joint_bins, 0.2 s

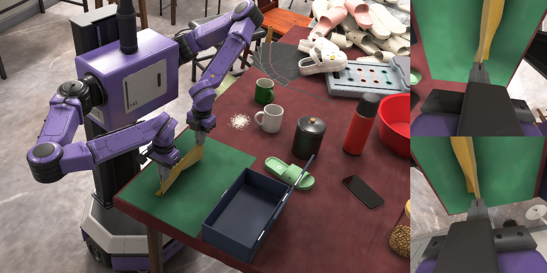R joints 89 54 93 129 -52 -113 13, 379 -149 110, 0 0 -100, 99 16 0, 3. L joints 133 27 55 129 -45 -69 22, 341 64 110, 0 0 -100, -99 -17 0, 3. Torso joints 593. Base. Camera 1109 -799 1114, -50 58 -65, 73 68 4

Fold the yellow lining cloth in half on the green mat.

114 118 129 108 111 134 115 14 112 126 122 114 114 132 120 16 128 128 128 128
